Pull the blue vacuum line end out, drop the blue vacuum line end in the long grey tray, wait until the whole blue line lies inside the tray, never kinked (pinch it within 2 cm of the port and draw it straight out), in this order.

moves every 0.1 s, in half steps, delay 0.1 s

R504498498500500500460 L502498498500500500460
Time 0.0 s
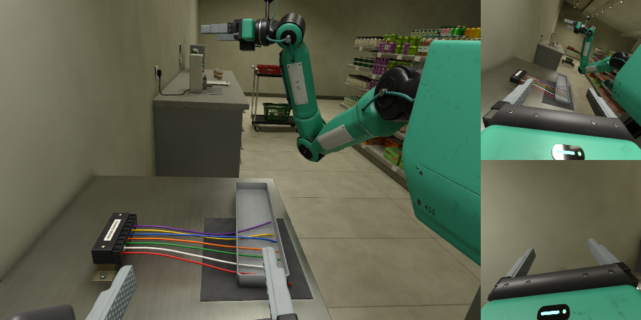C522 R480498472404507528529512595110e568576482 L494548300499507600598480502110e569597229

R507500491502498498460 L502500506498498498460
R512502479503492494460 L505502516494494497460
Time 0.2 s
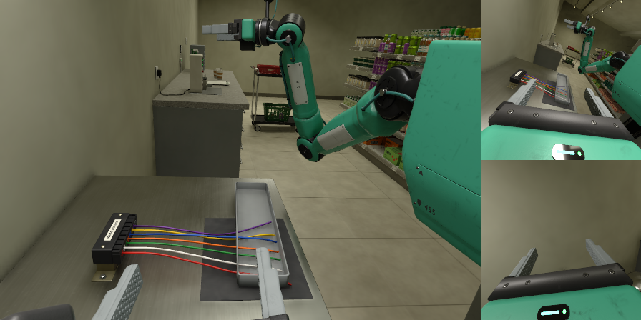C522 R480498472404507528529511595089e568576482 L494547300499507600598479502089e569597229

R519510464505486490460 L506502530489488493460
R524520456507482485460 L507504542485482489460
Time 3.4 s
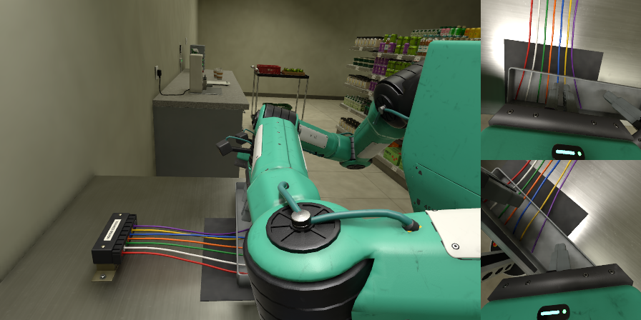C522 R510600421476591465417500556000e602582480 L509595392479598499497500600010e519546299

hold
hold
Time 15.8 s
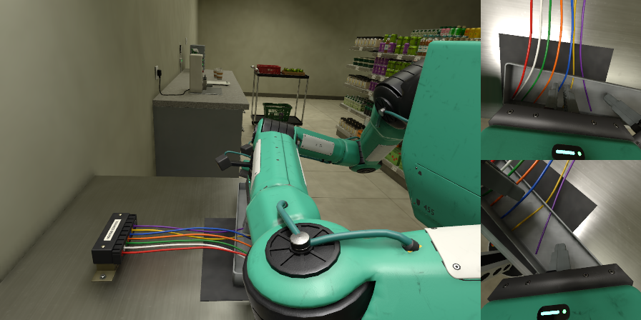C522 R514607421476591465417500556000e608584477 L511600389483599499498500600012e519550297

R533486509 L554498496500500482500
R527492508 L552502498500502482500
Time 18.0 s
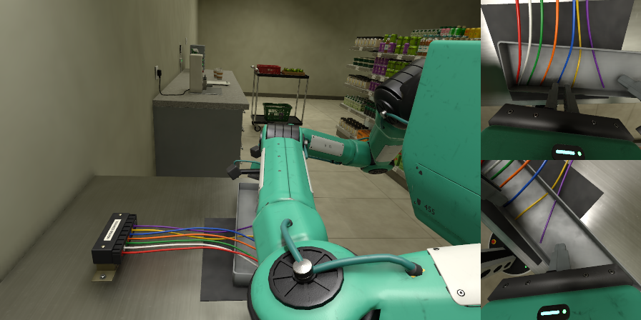C522 R520609423476591465417500556000e617583475 L523602388500600500513500599012e520554295

L498510496500516502500
L500510498500514500500
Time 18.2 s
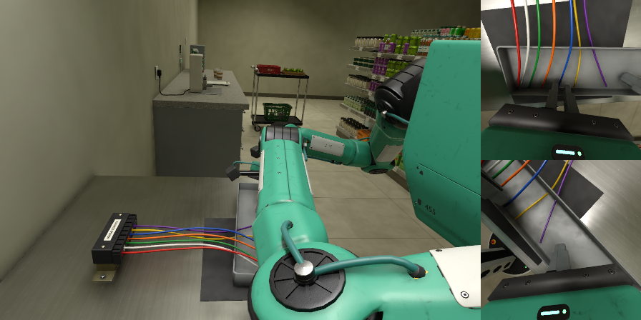C522 R520609423476590465417500556000e617583475 L523603387500600500518500598012e520554294

L500514496500512500500
L500520496500510500500
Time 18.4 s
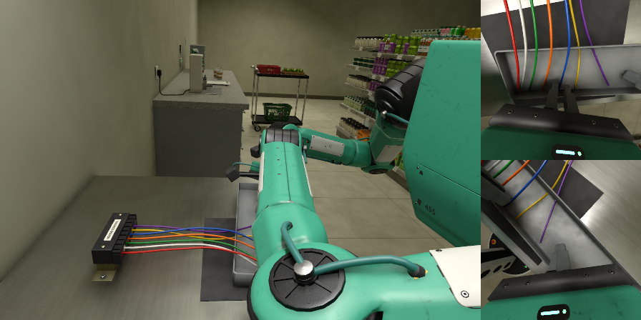C522 R520609423476590465417500556000e617583475 L522604387500600500525500597012e520554294

L500526498e506518500
L502526498500502500500
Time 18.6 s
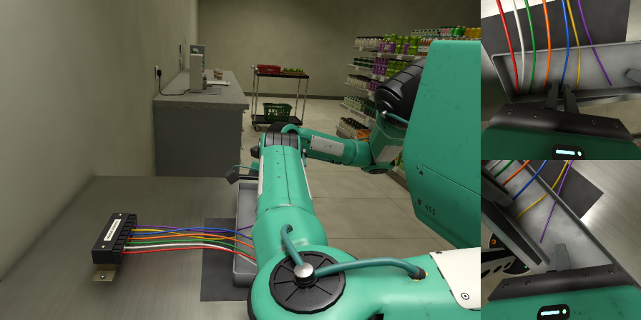C522 R520609423476590465417500556000e617583475 L522606386500600500528500596012e520555293

L502516500
hold
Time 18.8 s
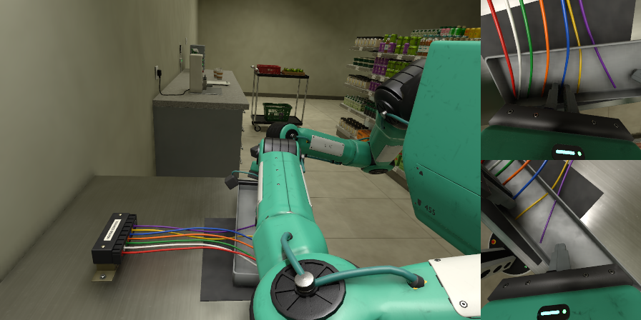C522 R520609423476590465417500556000e617583475 L522610386500600500530500596012e521557293

hold
L502498500500500500488
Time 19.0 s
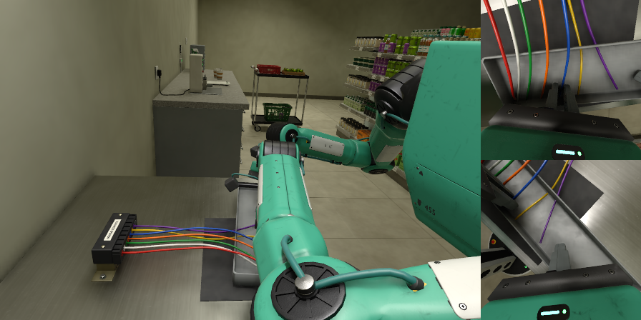C522 R520609423476590465417500556000e617583475 L522610386500600500530500596012e521557293

hold
hold
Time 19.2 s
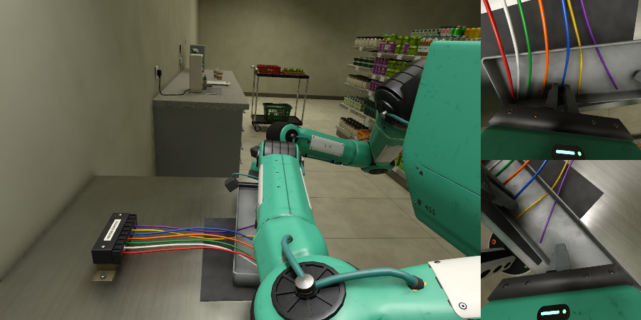C522 R520609423476590465417500556000e617583475 L522610386500600500530500596004e521557293

hold
hold
L502492498
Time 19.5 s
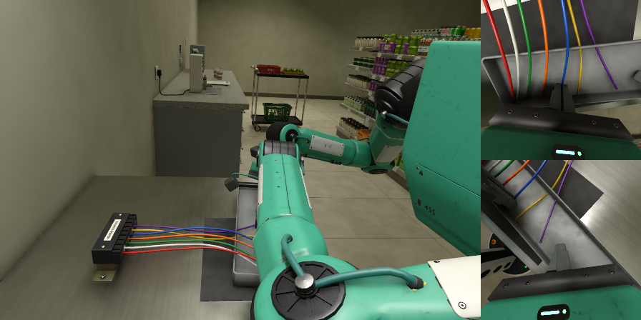C522 R520609423476590465417500556000e617583475 L522610386500600500530500596003e521557294

L502482498
L502476498
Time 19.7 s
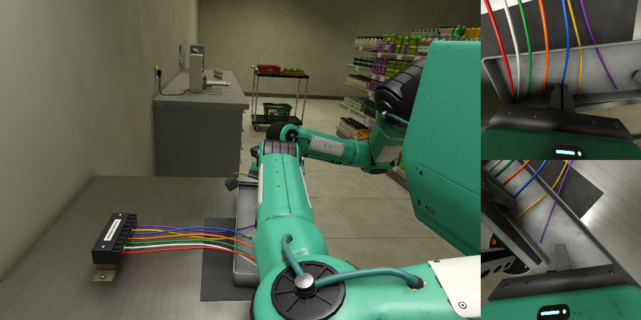C522 R520609423476590465417500556000e617583475 L522610386500600500529500596003e521557293

R502508498 L502472498
L502470498
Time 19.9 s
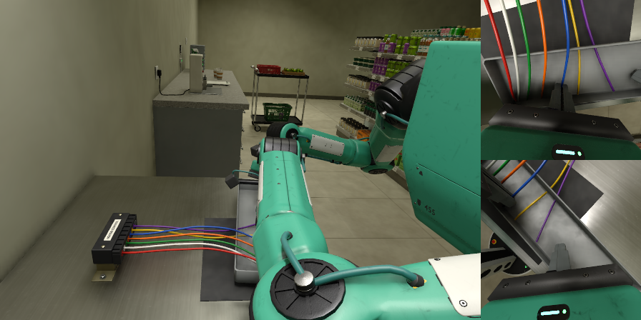C522 R520609423476590465417500556000e617583475 L522609386500600500529500596003e521557293

L500470498
L498476498
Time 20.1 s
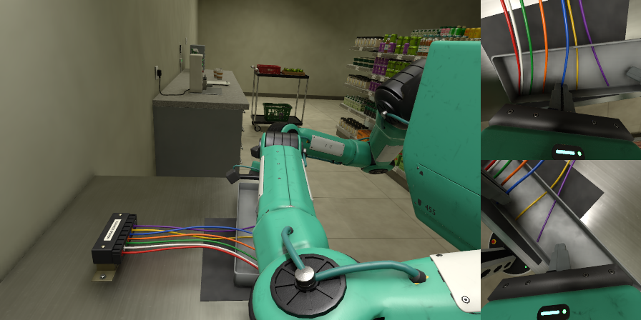C522 R520609423476590465417500556000e617583475 L523605386500600500530500596003e520555293

L498478498
L498486498
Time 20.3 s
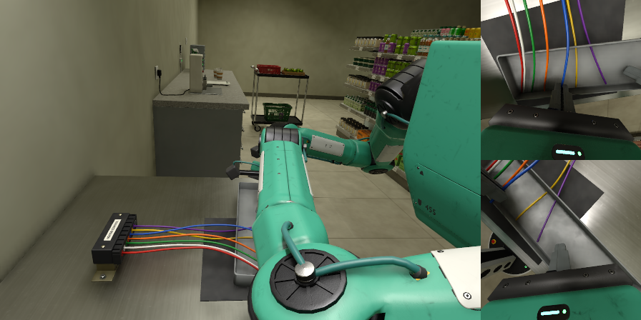C522 R520609423476591465417500556000e617583475 L523603386500600500530500596003e520554293

hold
hold
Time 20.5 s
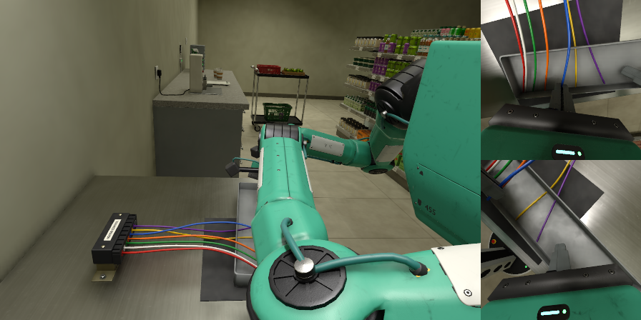C522 R520609423476591465417500556000e617583475 L522602386500600500530500596003e520553294

L502498500
L504498500
L508498499
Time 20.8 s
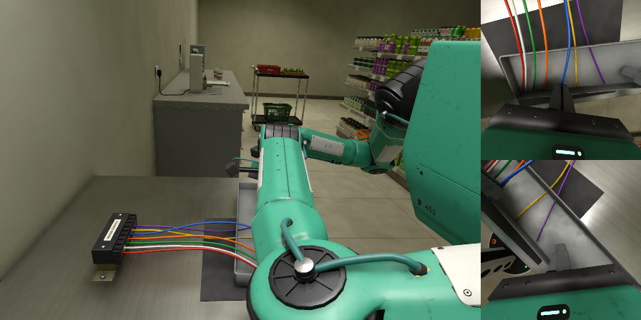C522 R520609423476591465417500556000e617583475 L522602386500600500530500596003e520553294

L508498499500500500515
L506498500500500500509
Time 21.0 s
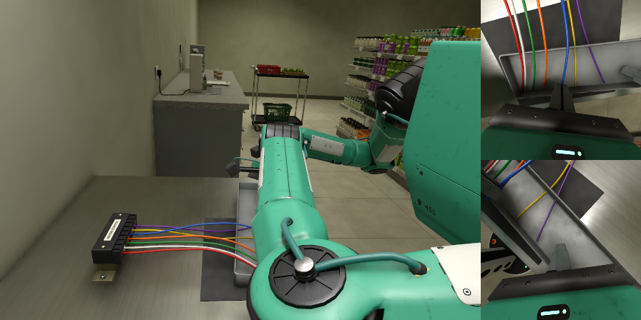C522 R520609423476591465417500556000e617583475 L523602386500600500530500596003e520553294

hold
hold
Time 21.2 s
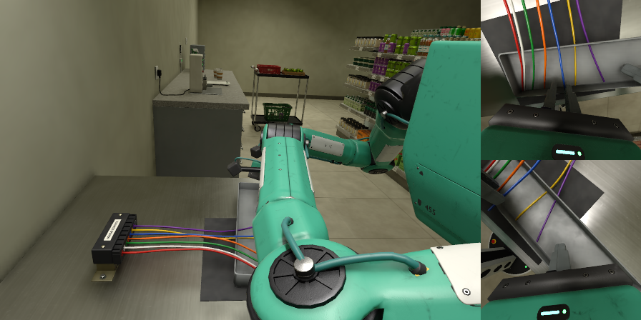C522 R520609423476591465417500556000e617583475 L523602386500600500530500596014e520553294

R500496500 L502488498
R500474504 L502468496
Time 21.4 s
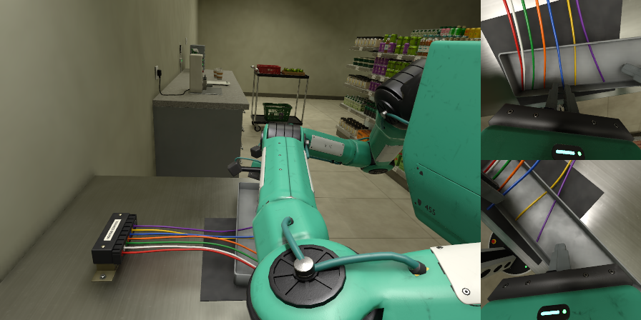C522 R520609423476591465417500556000e617583475 L523602386500600500530500596012e520553294

R490450499 L499446492502502504500
R473434486500504500500 L499430484505502508500
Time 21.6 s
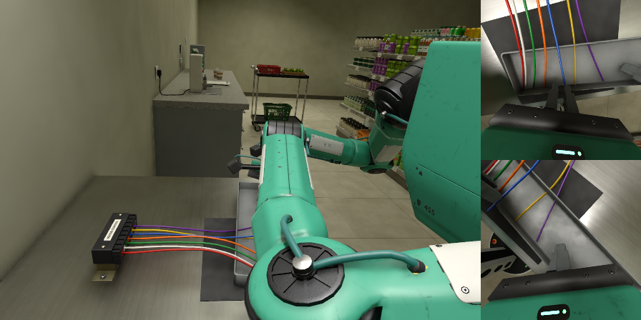C522 R520608424477591465417500556000e616583476 L523599386500600500530500596012e519552294

R451434470500512500500 L496426474507504513528e484450473
R434444459500526500500 L491424467512508523500e483444459
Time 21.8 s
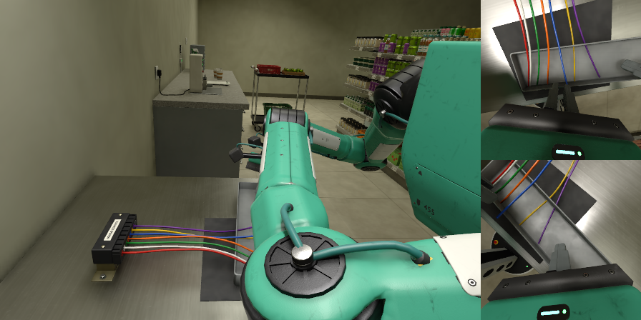C522 R518603423476591465417500556000e610582479 L523594385498600501530500595012e518549292

R426456452500534500514e377492516 L489426459514512529500
R421462446500538500508e368492509 L490428451515512531500
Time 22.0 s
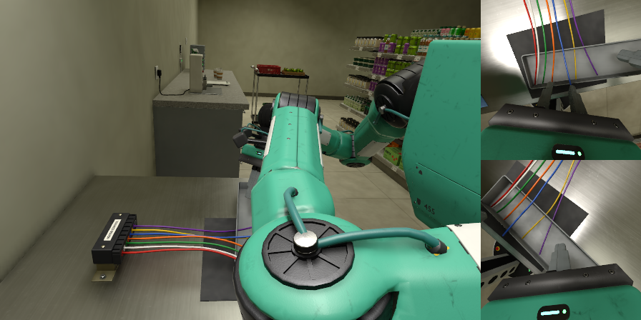C522 R510595419473591467423500564000e599580481 L522584382490599505533498594040e516543287

R419468445500538500500e363494495 L489434443515512533500
R419474445500538500500e368504477 L489442437515512533500
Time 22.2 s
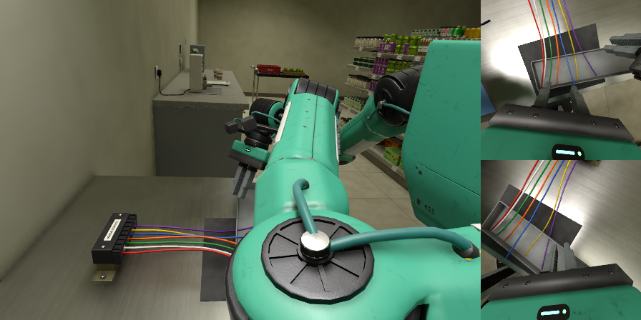C522 R504593415470591470430500571014e585579483 L521578378482598510536497593040e515538281

R419478443500538500500e372520453 L486448431517512531500
R419482441500538500500e376526436 L486454427517510531500
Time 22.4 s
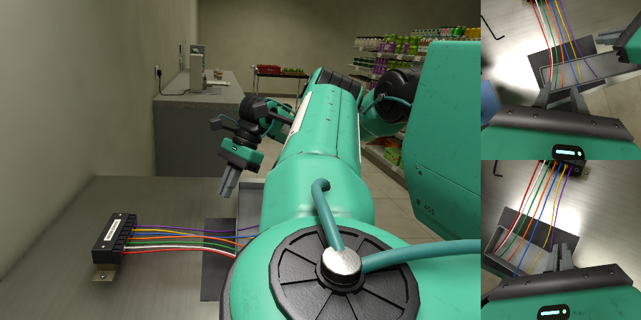C522 R493589408466591476443500582006e571579481 L519570371468593518542497591040e514535272

R419486441500538500500e383512440 L486462423515510531500
R419490441500538502500e391494445 L488468423515512531500
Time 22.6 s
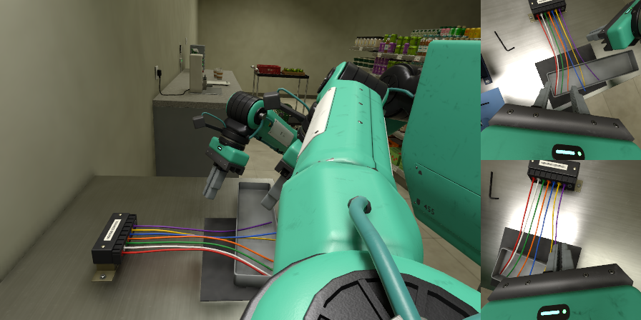C522 R487588404463591480452500588006e557582474 L518566365461589523545496589040e515533261

R421492444500538502500e398476452 L488474427514512529500
R423496444500538500500e402464458 L490480433512510527500
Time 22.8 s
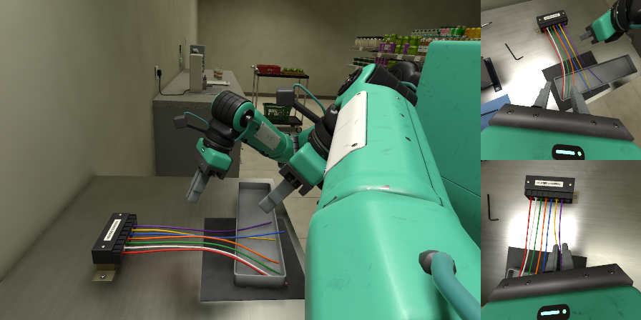C522 R476586396460591487469500595006e546582468 L516562355450581531550497587040e518532250

R430502450500530500500e418472457 L493486442510508523500
R436508457500518502500e442492451 L494492454509506517500
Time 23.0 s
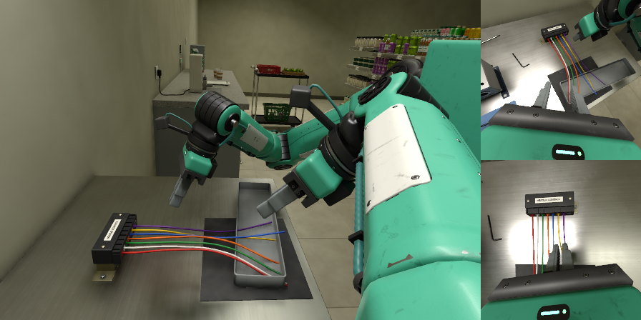C522 R469586392459591491479500598006e535578463 L515560349445576536553498585040e522532239

R451514466498508502500 L498496470505504512500
R466516477498504500500 L501498486502502506500
